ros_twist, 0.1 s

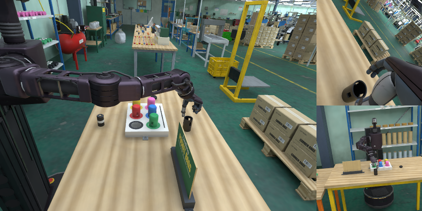R 702 -180 953, 0 0 -100, 96 27 0, 56, tips 12 5 104, 20 74 105, 5 74 105, -9 34 55, -18 33 50. Base. Camera 368 -772 1343, 26 84 -48, 96 -26 7

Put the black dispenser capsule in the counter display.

twist: {linear: {x: 0.003, y: 0.006, z: -0.046}, angular: {x: 0.00, y: 0.00, z: 0.00}}
gripper: {position: 0.055}
thumb: {thumb_x: 0.000, thumb_y: 0.031, thumb_z: 0.000}
index: {index_x: 0.000, index_y: -0.021, index_z: 0.000}
middle: {middle_x: 0.000, middle_y: -0.026, middle_z: 0.000}
ring: {ring_x: 0.000, ring_y: 0.000, ring_z: 0.000}
little: {little_x: 0.000, little_y: 0.000, little_z: 0.000}
cmd_vel: {linear: {x: 0.000, y: 0.000}, angular: {z: 0.00}}
